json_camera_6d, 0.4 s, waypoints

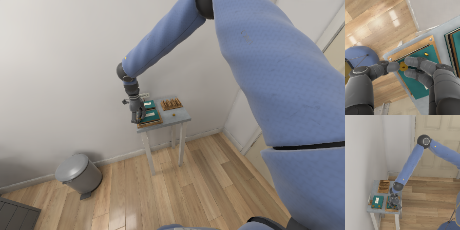R -226 34 797, 0 76 65, 21 -64 74, 9, tips 0 -18 158, 15 13 160, -15 15 160. Base. Camera 588, 0 -76 -65
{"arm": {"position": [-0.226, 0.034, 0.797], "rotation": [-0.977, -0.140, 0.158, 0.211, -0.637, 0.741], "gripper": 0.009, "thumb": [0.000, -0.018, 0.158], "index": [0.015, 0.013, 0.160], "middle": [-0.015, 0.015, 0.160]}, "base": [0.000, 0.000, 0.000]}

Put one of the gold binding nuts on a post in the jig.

{"arm": {"position": [-0.226, 0.034, 0.797], "rotation": [-0.919, -0.260, 0.296, 0.394, -0.599, 0.697], "gripper": 0.000, "thumb": [0.000, -0.015, 0.157], "index": [0.015, 0.011, 0.158], "middle": [-0.015, 0.011, 0.158]}, "base": [0.000, 0.000, 0.000]}
